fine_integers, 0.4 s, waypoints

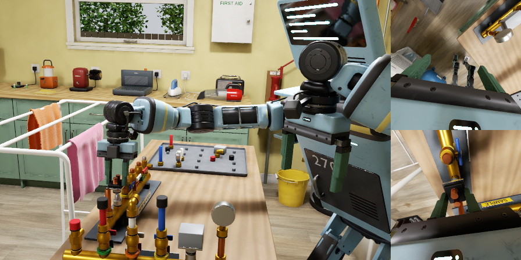R 694 -330 139, 9 11 -99, -78 62 0, 38. L 487 209 323, 0 0 -100, 0 -100 0, 110. Base. Camera 984 629 556, -49 -84 -25, -87 50 4
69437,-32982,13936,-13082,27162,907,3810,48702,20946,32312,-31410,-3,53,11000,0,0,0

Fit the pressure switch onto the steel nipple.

69394,-32976,12500,-12958,27227,899,2510,48690,20952,32313,-31410,-5,52,11000,-14,-8,-1
